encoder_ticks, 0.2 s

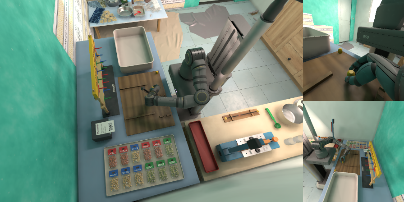R joints -90 103 -71 109 54 89 157, 318 3 26, 17 -62 -76, -94 -34 7, 18, tips 13 23 105, 18 54 106, 3 53 106. Torso joints 540. Base. Camera 492 569 1001, -13 -42 -90, -97 23 3
1027,3216,1236,3284,2661,3066,3831,18,13,23,105,18,54,106,3,53,106,540,0,0,2048

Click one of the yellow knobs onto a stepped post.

1027,3216,1236,3284,2661,3066,3831,2,13,25,104,18,51,105,3,51,105,540,0,0,2048
